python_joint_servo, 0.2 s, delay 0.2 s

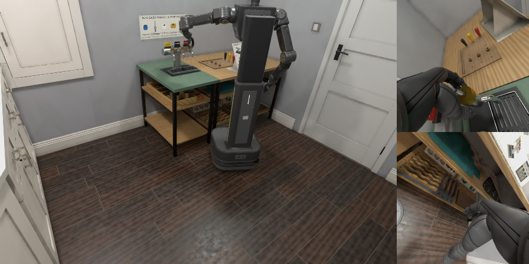R joints -40 13 0 83 1 -11 -2, 164 -299 660, -7 -19 -98, 99 13 -10, 81, tips 13 -10 103, 18 89 104, 3 90 105, -11 90 102, -24 88 86. L joints 53 68 -67 74 108 -48 -50, 535 416 988, -1 2 -100, -74 67 2, 38, tips 13 -14 104, 20 -65 105, 5 -65 105, -8 -34 51, -18 -34 46. Torso joints 863. Base. Camera -1793 637 1515, 83 -12 -55, -12 -99 5
right.servo_j([-0.695, 0.221, 0.003, 1.456, 0.020, -0.200, -0.030])
right.gripper.move(0.081)
right.move_thumb(0.013, -0.010, 0.103)
right.move_index(0.018, 0.089, 0.104)
right.move_middle(0.003, 0.090, 0.105)
right.move_ring(-0.011, 0.090, 0.102)
right.move_little(-0.024, 0.088, 0.086)
left.servo_j([0.928, 1.179, -1.173, 1.299, 1.879, -0.846, -0.880])
left.gripper.move(0.038)
left.move_thumb(0.013, -0.014, 0.104)
left.move_index(0.020, -0.065, 0.105)
left.move_middle(0.005, -0.065, 0.105)
left.move_ring(-0.008, -0.034, 0.051)
left.move_little(-0.018, -0.034, 0.046)
torso.move(0.863)
base.move(0.000, 0.000, 0.000)

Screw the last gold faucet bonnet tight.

left.servo_j([0.923, 1.269, -1.267, 1.656, 0.927, -0.733, 0.721])
left.move_ring(-0.008, -0.034, 0.053)
left.move_little(-0.017, -0.033, 0.048)
